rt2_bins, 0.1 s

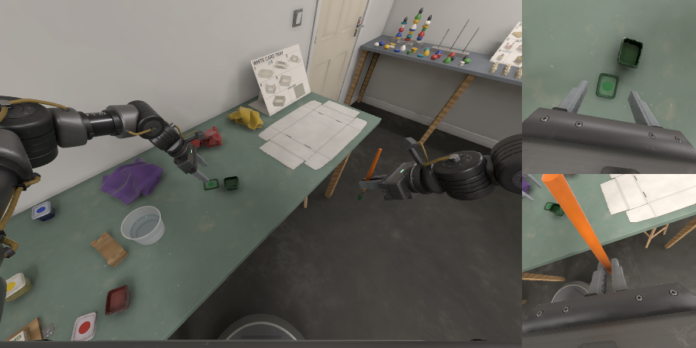R 490 -303 200, 52 43 -74, 64 -77 0, 10. L 644 217 82, 10 -41 -91, -97 -24 0, 74. Base. Head 0 48. Camera 129 0 641, 67 0 -74, 0 -100 0

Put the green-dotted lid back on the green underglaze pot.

0 128 128 128 128 128 128 255 128 126 118 128 128 129 84 128 128 128 128 128
